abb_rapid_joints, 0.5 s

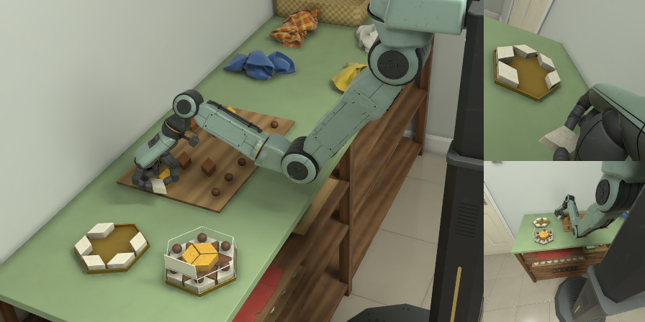R joints -1 29 87 22 -86 -34, 712 107 845, -1 0 -100, 77 64 -1, 16, tips 23 31 129, 24 79 131, 8 54 76, -13 52 68. Torso joints 582. Base. Camera -228 1336 1996, 39 -72 -58, -90 -42 -8
MoveAbsJ [-1.4,28.8,87.5,22.0,-86.3,-33.8], vmax, fine, tool0;
g_MoveTo 16.1;
Set_thumb [22.7,31.2,128.8];
Set_index [23.6,79.0,130.7];
Set_middle [8.1,53.7,76.0];
Set_ring [-13.4,52.1,67.6];
Set_torso [582.2];
Set_base [0.0,0.0,0.0];

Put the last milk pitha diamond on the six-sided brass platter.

MoveAbsJ [-10.8,35.8,73.6,23.7,-80.7,-38.6], vmax, fine, tool0;
g_MoveTo 1.4;
Set_thumb [22.8,34.5,127.9];
Set_index [24.2,74.9,129.2];
Set_middle [8.1,53.6,76.3];
Set_ring [-13.4,51.4,67.8];
